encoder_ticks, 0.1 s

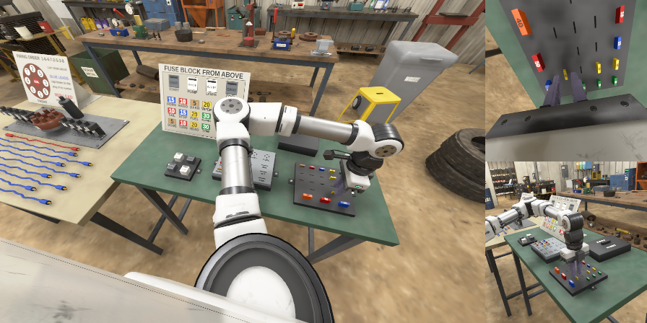R joints -26 99 89 118 82 87 -2, 596 -237 53, 0 0 -100, 100 -1 0, 20. Torso joints 634. Base. Camera 245 18 540, 62 15 -77, 23 -97 0
1755,3173,3056,3395,2977,3040,2026,20,634,0,0,2048

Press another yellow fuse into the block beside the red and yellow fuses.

1753,3169,3061,3398,2984,3035,2026,20,634,0,0,2048
